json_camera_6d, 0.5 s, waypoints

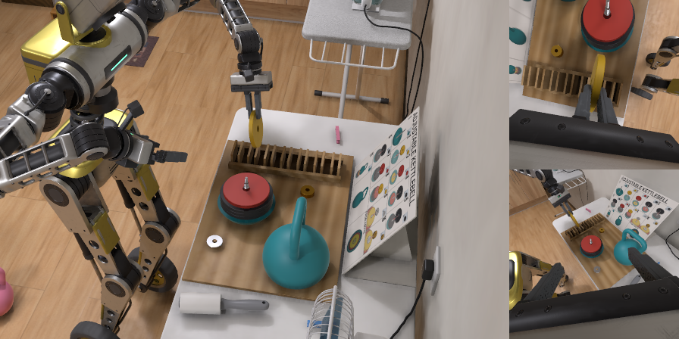R -203 -47 1523, 56 4 83, 78 33 -54, 110. L 0 -158 1996, 10 94 34, -96 0 28, 12. Base. Camera 2204, 0 -72 -69
{"right": {"position": [-0.203, -0.047, 1.523], "rotation": [0.293, -0.944, -0.155, 0.777, 0.329, -0.536], "gripper": 0.110}, "left": {"position": [0.000, -0.158, 1.996], "rotation": [-0.266, 0.352, -0.897, -0.959, -0.004, 0.282], "gripper": 0.012}, "base": [0.000, 0.000, 0.000]}

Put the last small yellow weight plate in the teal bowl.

{"right": {"position": [-0.203, -0.047, 1.523], "rotation": [0.293, -0.944, -0.155, 0.777, 0.329, -0.537], "gripper": 0.110}, "left": {"position": [-0.009, -0.117, 1.941], "rotation": [-0.504, 0.355, -0.787, -0.700, 0.366, 0.613], "gripper": 0.000}, "base": [0.000, 0.000, 0.000]}
